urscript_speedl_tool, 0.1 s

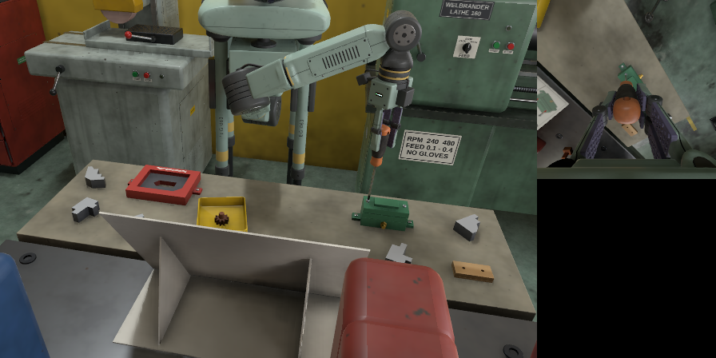R 274 464 909, 0 100 0, 73 0 69, 31. Base. Camera 1594, 2 54 84, 100 -3 0

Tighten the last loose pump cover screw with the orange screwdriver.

speedl(in_tool([-0.004, 0.001, 0.022, 0.00, 0.00, -0.47]), a=5)
rq_move(209)
set_base([0.000, 0.000, 0.00])
